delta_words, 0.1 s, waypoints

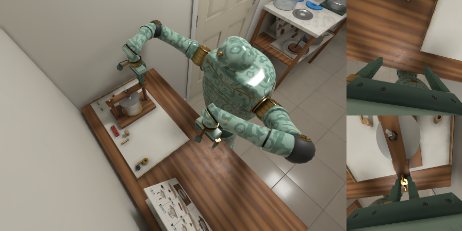R -200 778 671, 5 100 -8, -60 9 80, 18. L 139 792 329, 1 100 0, -61 0 79, 110. Base. Camera 1004, -2 87 49, 100 2 0

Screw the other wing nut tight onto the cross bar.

R right 0 cw 10 close 18 L right 0 tipaway 0 B500500499
